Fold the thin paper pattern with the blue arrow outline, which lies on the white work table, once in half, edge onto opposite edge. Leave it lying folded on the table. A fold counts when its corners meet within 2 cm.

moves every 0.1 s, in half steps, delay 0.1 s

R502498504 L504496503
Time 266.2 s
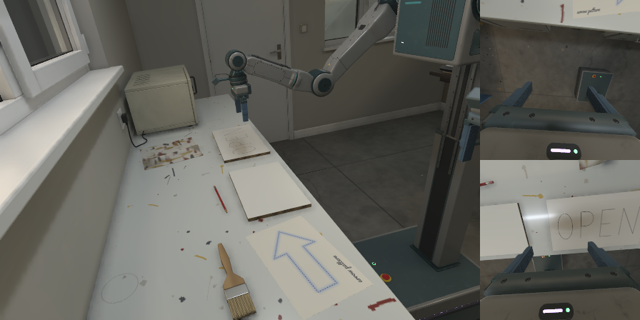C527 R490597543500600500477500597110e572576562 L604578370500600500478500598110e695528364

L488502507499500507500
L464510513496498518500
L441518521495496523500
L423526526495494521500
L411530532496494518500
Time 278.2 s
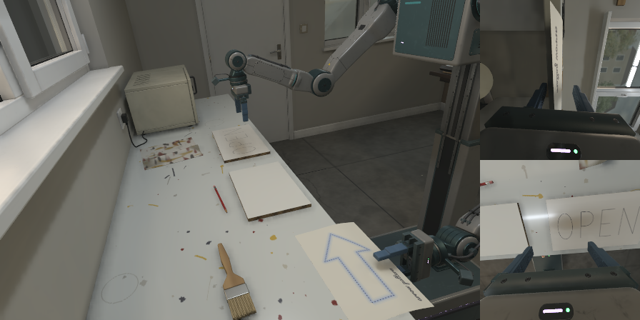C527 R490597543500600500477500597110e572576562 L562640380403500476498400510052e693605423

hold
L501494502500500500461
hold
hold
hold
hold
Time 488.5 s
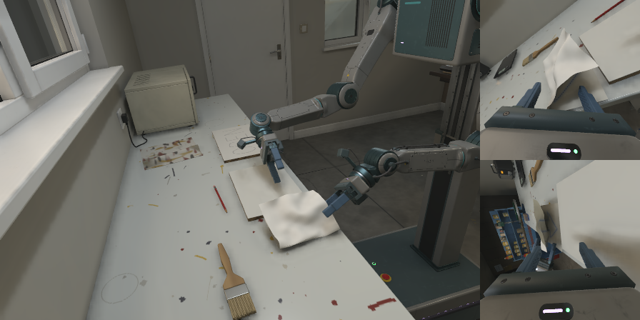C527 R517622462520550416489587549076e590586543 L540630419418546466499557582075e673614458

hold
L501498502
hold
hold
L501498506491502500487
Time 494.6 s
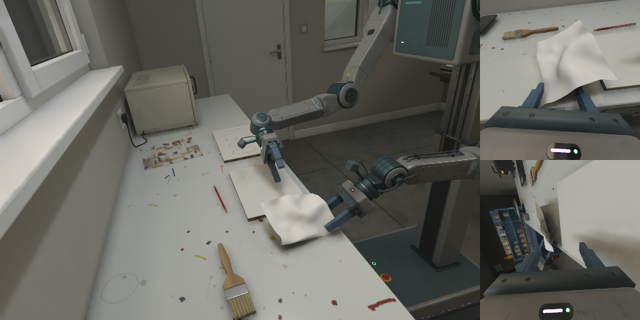C527 R517622462520550416489587549076e590586543 L540637418417554485492515599063e674613447

hold
hold
hold
hold
L502502499485500492500
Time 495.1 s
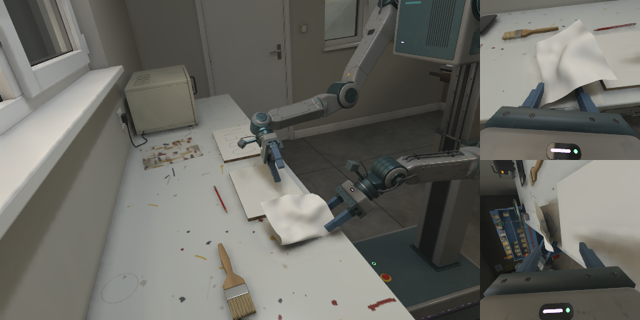C527 R517622462520550416489587549076e590586543 L540637418417554485492515599063e674613447

L503490501473500492500
L503482505460502490500
L510474510454504491500
L530468518450510491500
L553462519452516487496
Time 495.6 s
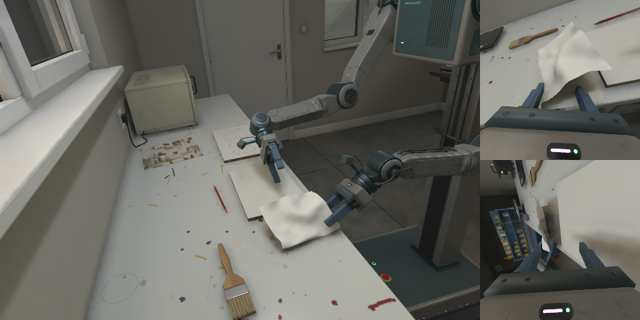C527 R517622462520550416489587549076e590586543 L542633419420554474495538592062e674614454

L572462507475522479500
L575462491502526467488
L558466477523530454500
L537472471532538446493
L513476470529544441500
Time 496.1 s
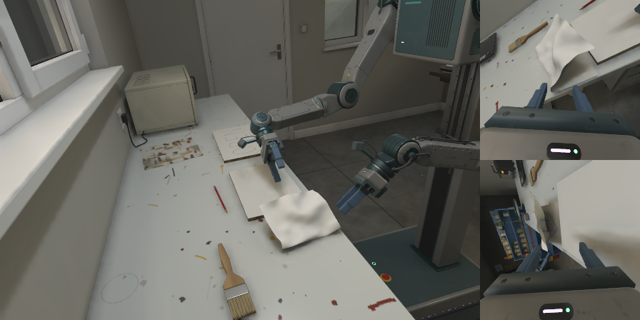C527 R517622462520550416489587549076e590586543 L554627418430570487521537590043e678611440

L498480467524552439493
L484480466516556441500
L474482464510560442492
L464484463499564448500
L455490463490568453492
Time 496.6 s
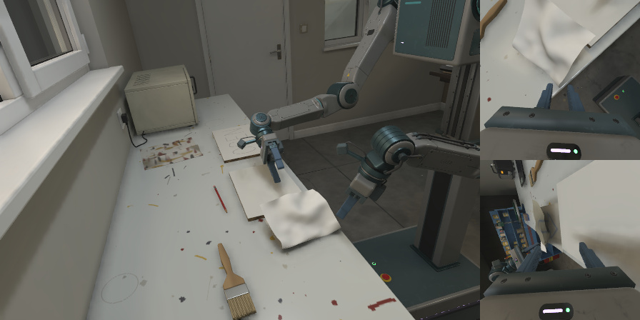C527 R517622462520550416489587549076e590586543 L551625411461591514559513579028e660604422

L442496463483570459500
L430502463477570467494
L411508462474566473500
L400516466472560479500
L399522473475548484500
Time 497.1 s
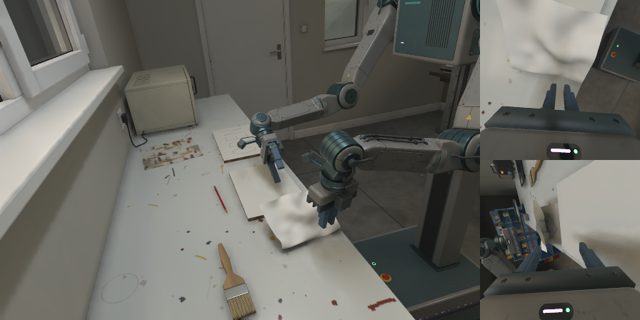C527 R517622462520550416489587549076e590587543 L537626402493599512590501543015e628593424

L407524480480536488500
L424524486487522493500
L443520492492512498500
L467512498
L484506500
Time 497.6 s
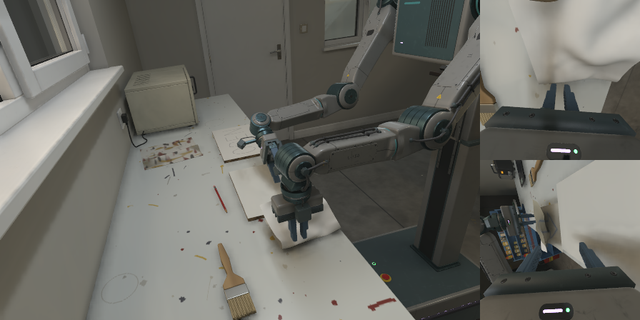C527 R517622462520550416489587549076e590587543 L521632399502600503597497523015e606577429

L496500500496500502500
hold
hold
hold
L499502507499492498500
L499508510500486496500
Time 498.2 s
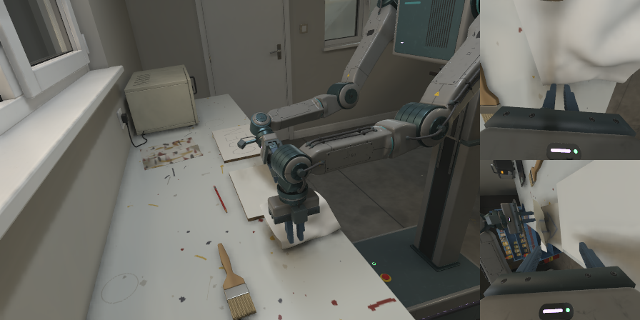C527 R517622462520550416489587549076e590587543 L519632398502600502597498523015e604575429

L499514510502486492500
L502518508503492489500
L503520505503496489500
L504518503502498492500
L504518503
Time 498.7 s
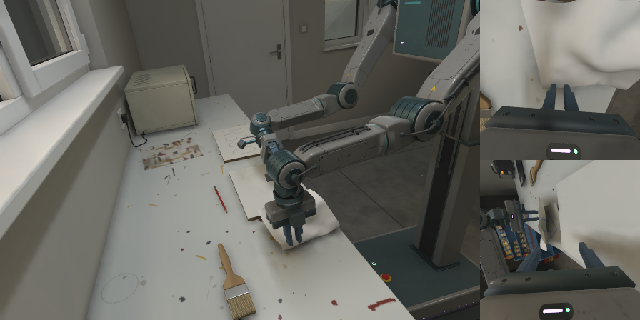C527 R517622462520550416489587549076e590587543 L519636399507600503595493529015e600570430

L504518503
L504516503
L504514503
hold
hold
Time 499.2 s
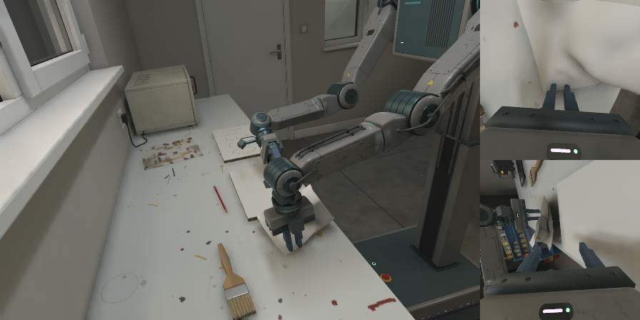C527 R517622462520550416489587549076e590587543 L519640399509600504595490530014e597566429

hold
L504504503499500498500
hold
hold
hold
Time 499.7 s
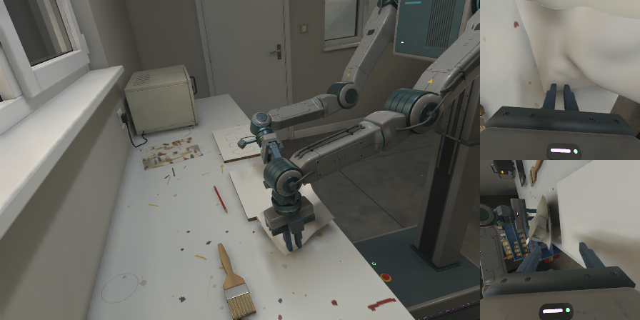C527 R517622462520550416489587549076e590587543 L518640399509600503595491530014e596566430

hold
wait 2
L509506504499500503516
L512506505498500505526
L517506507499500507500
L520504507498500505536
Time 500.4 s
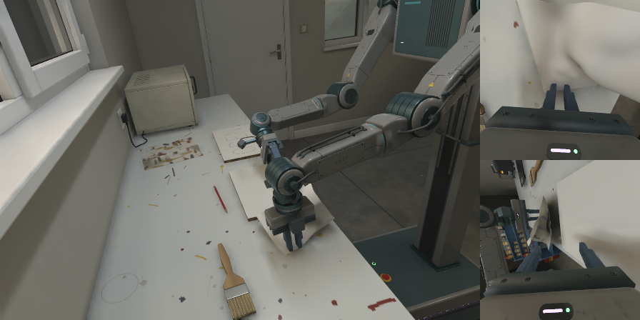C527 R517622462520550416489587549076e590587543 L519640399506600502595493530017e600571430

L523504508500500504500
L520506507499500503500
L519506506499500503500
L519506506
hold
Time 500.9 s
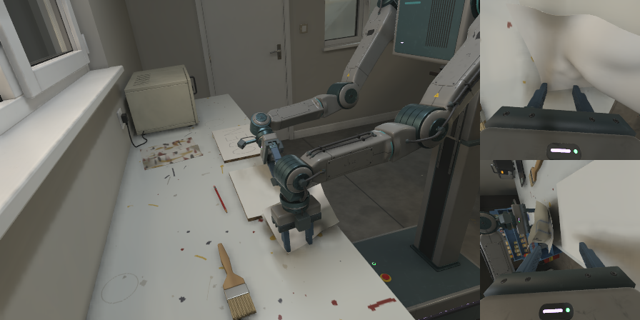C527 R517622462520550416489587549076e590587543 L522640400503600502595497530050e606578431

hold
hold
hold
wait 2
L504496503
L503488501500500500497
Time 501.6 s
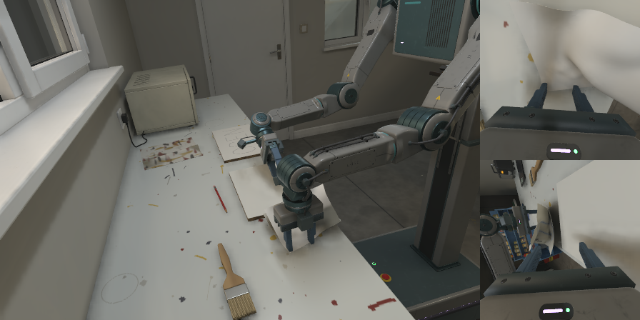C527 R517622462520550416489587549076e590587543 L523640401503600502595497530050e606579431

L501478502500498500500
L504466503500498500492
L513456507501494497500
L523450508503492496490
L536454512506492494491
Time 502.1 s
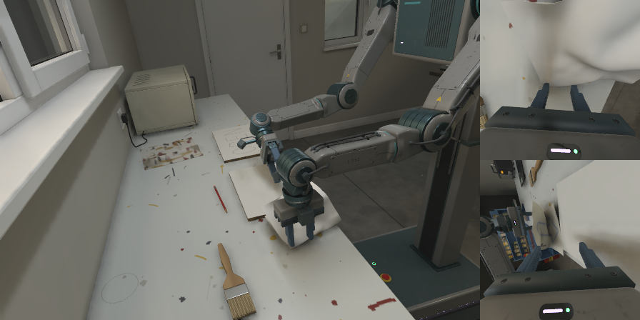C527 R517622462520550416489587549076e590587543 L524634401504600502595496532032e608580431

L544460515508492493496
L548472517507492492500
L548482517506490490494
L541490517504492491500
L534494516504494491500
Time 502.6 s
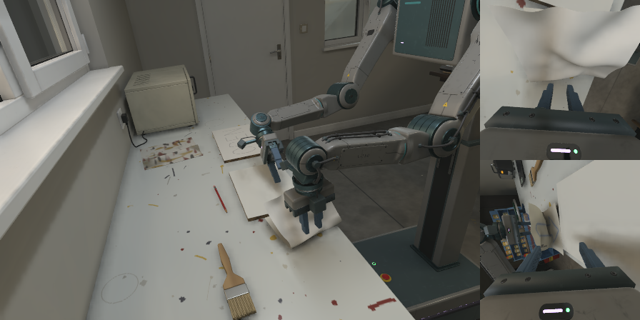C527 R517622462520550416489587549076e590587543 L532629403508599507592490537026e612584430

L521496514503496494500
hold
hold
hold
hold
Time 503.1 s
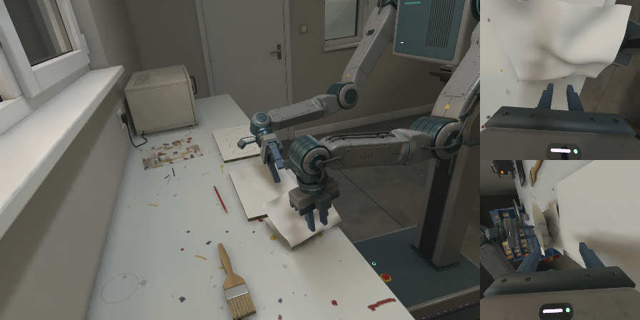C527 R517622462520550416489587549076e590587543 L535629405511599509591486539026e614586430

hold
hold
hold
L484496504501492497500
L468496508501486497500
L460502510501482497500
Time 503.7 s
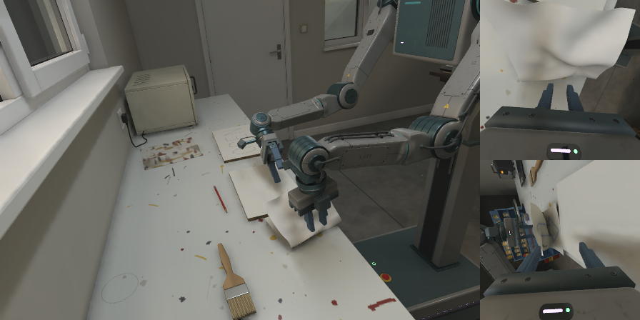C527 R517622462520550416489587549076e590587543 L534629405512599509590486541026e613585430

L463510511499482498500
L475518509
L487524505500492500500
L495526503499496503500
L500526500498498505500
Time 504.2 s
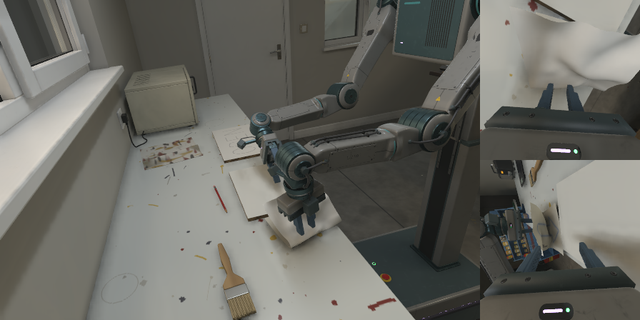C527 R517622462520550416489587549076e590587543 L527633406512599511586484549026e607579431

L504526495496500509500
L509524491493500513500
L511522487491502516500
L511522487489504517500
L509518488491508516500
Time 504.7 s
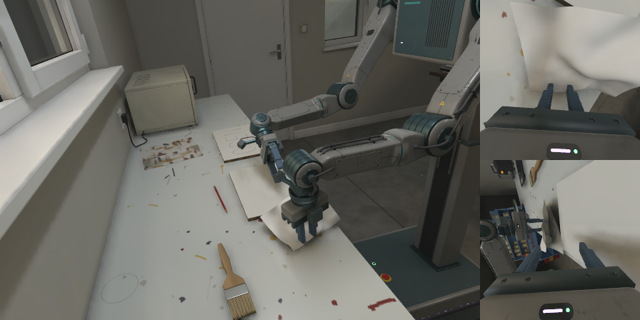C527 R517622462520550416489587549076e590587543 L528638405505600507587493549026e611583431

L506514490493514513500
L504508491495524507500
L501506490497534504500
L501504490498540501500
L501504490500540500500
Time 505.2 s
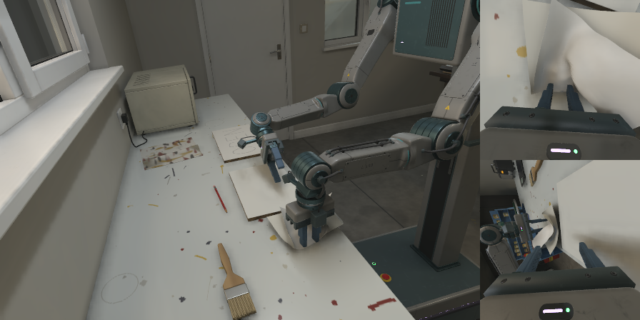C527 R517622462520550416489587549076e590587543 L529640403498600503593500536026e615587431

L502504492500530500500
hold
hold
hold
hold
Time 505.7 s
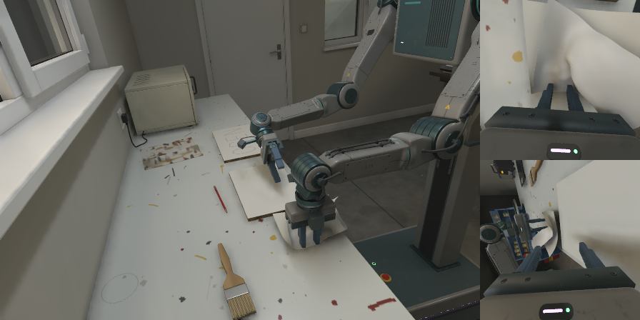C527 R517622462520550416489587549076e590587543 L529640402499600504598500521026e615586430

hold
L503500501
L503494501
L503486501
L503476501
L503466501
L503458501
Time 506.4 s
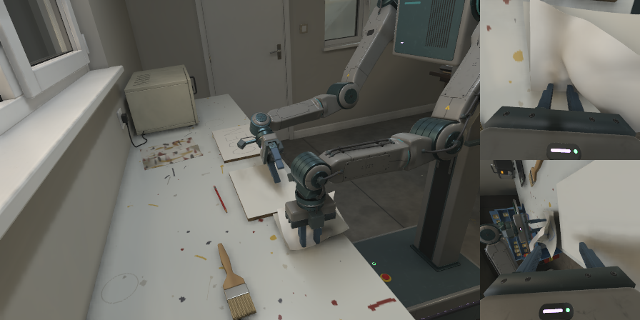C527 R517622462520550416489587549076e590587543 L529638401499600504598500521026e615586430

L506446499
L510438497
L518434490
L524438485
L520454487
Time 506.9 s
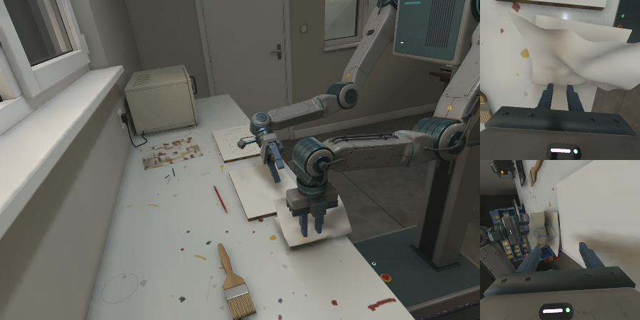C527 R517622462520550416489587549076e590587543 L530628400499600503598501521026e616586428

L514472492
hold
hold
hold
L504496503500498500494
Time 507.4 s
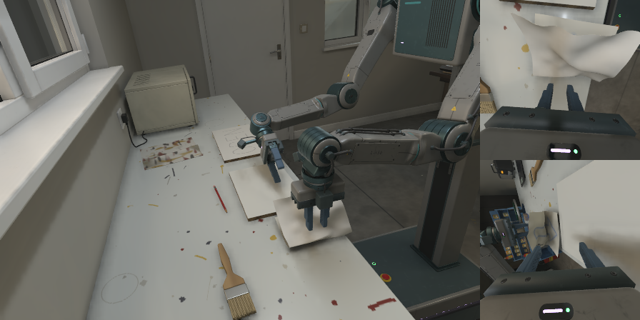C527 R517622462520550416489587549076e590587543 L532623399499600503598500521026e617586426

L509492500505488509500
L515488499510476518484
L526484497516460530500
L535482497521446539482
L541482500526440543500
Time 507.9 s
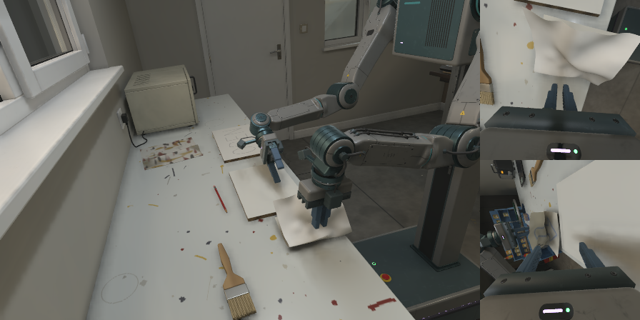C527 R517622462520550416489587549076e590587543 L535622398484598509591511540000e627591421

L545484503527436545500
L544486506529436546500
L546490509529436546500
L544496510527436547500
L544500510527436547500
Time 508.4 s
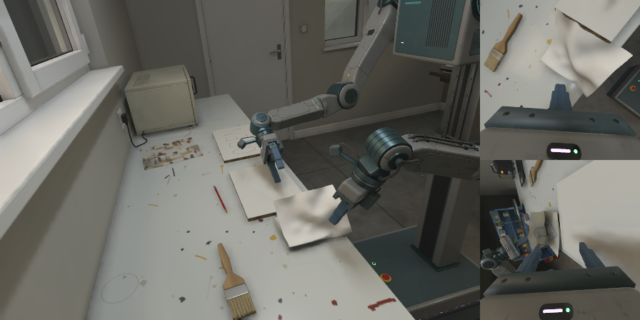C527 R517622462520550416489587549076e590587543 L544620398450586511558525577000e656598413

L542502511527436547500
L541506512527436547500
L538508511527436547500
L533512511527436549500
L527516513527436549500
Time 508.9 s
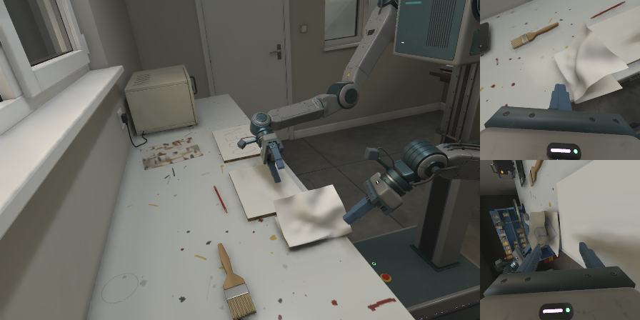C527 R517622462520550416489587549076e590586543 L551622400425566498516521597000e678601413

L523518513526436547500
L517518511523444542500
L513516511519454535500
L507510508512470523500
hold
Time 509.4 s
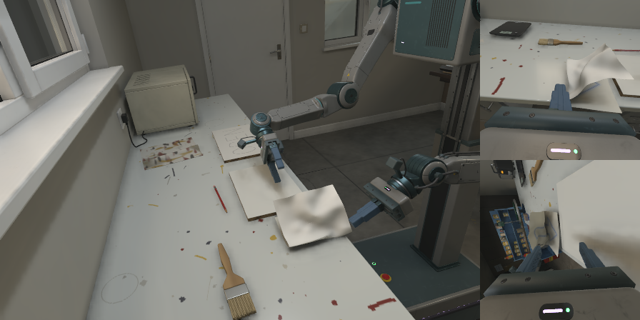C527 R517622462520550416489587549076e590586543 L555626402414544474472502596000e691608431

hold
hold
L504498503
hold
L500496500500500500525
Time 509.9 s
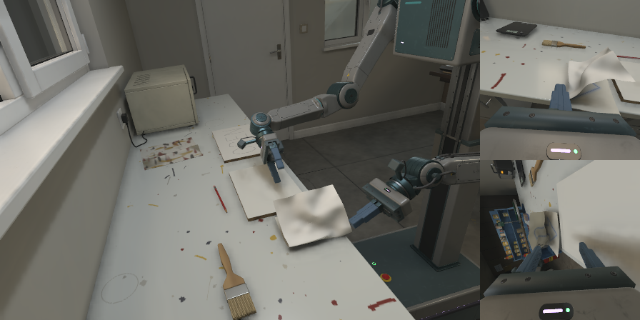C527 R517622462520550416489587549076e590586543 L555626402414542472469500595000e691608432

L492492486499506498500
L482490471497512495540
L465492457498520492540
L450500450497524490540
L437504450498526488540
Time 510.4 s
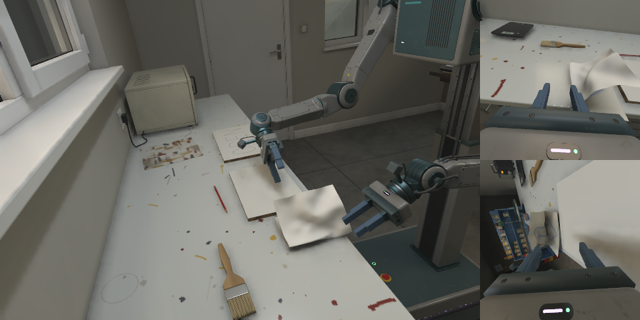C527 R517622462520550416489587549076e590586543 L551625397413544478476502597050e689606427

L431510458498526488540
L438512470499522489521
L450514484498516492500
L468514492
L486510499
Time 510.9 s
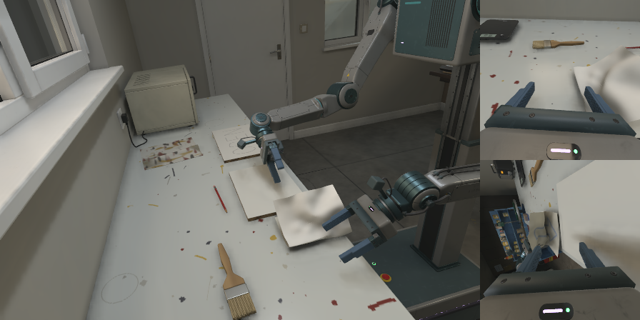C527 R517622462520550416489587549076e590587543 L538629389415551490491505600100e673604418

L496506500
hold
hold
hold
hold
L526490497492498507476
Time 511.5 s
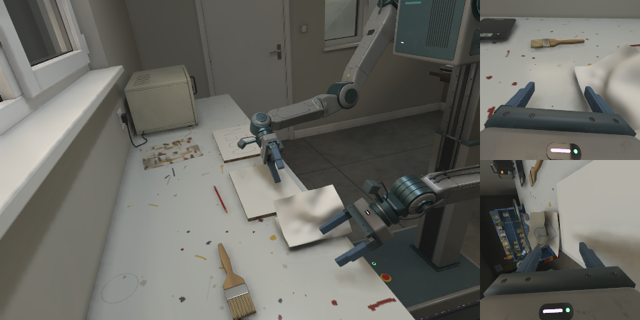C527 R517622462520550416489587549076e590587543 L537630389415551491492505600100e672604419

L553484494482498512460
L589482500474498519460
L610482513469500523460
L616490542473504526460
L609498571480504527460
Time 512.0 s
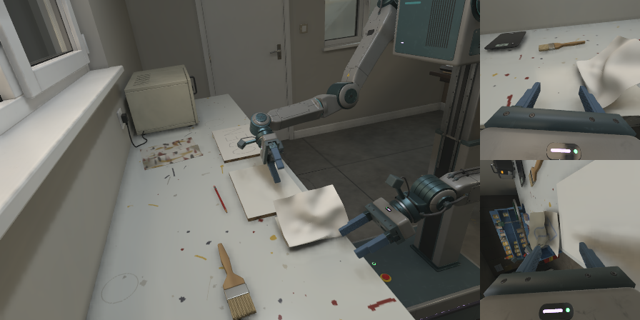C527 R517622462520550416489587549076e590587543 L553628390409539483490519598060e692602418

L589506597491504530460
L567512616501500531460
L542516627510496535468
L516516626516492539500
L484514609516492542500
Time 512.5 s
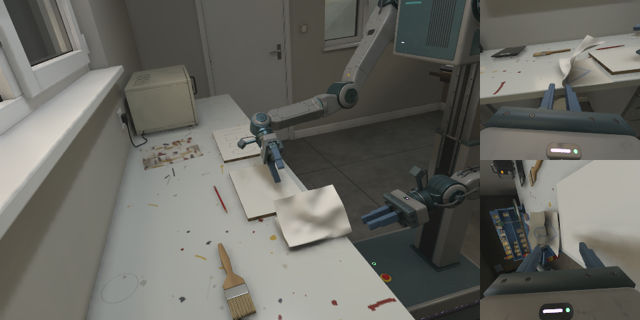C527 R517622462520550416489587549076e590586543 L566631412403518482485516598020e706606438

L455510586512494539500
L431504549508498527500
L414502517
L400500495
L396500484
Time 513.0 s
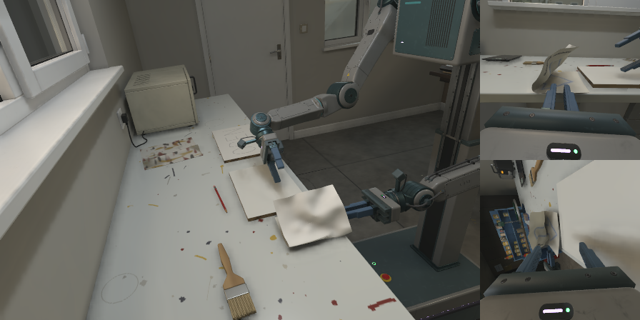C527 R517622462520550416489587549076e590586543 L552633421402502481481507598014e692612453

L405498483500500500500
L423498487
L448500492
L469500497
L486500499
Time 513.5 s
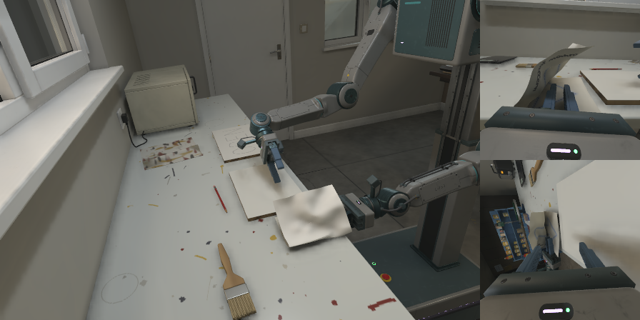C527 R517622462520550416489587549076e590586543 L537634418402502481481507598014e678613451

hold
hold
hold
L501504502
L501512502
L501516502
